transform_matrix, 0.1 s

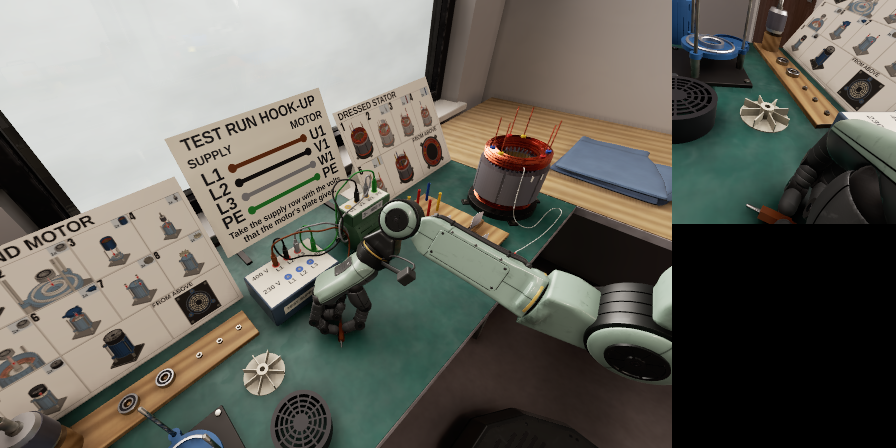R 534 240 801, -23 21 -95, 64 77 1, 0, tips 22 42 129, 25 66 131, 8 52 89, -13 48 79. Camera 272 431 1362, 60 -47 -65, -66 -75 -7
matrix: -0.733 0.641 -0.226 0.534 0.608 0.767 0.206 0.240 0.305 0.014 -0.952 0.801; gripper: 0.000; thumb: 0.022 0.042 0.129; index: 0.025 0.066 0.131; middle: 0.008 0.052 0.089; ring: -0.013 0.048 0.079

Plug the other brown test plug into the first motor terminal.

matrix: -0.750 0.643 -0.157 0.537 0.617 0.765 0.185 0.237 0.239 0.042 -0.970 0.808; thumb: 0.022 0.045 0.127; index: 0.025 0.064 0.129; middle: 0.008 0.052 0.087; ring: -0.013 0.048 0.078
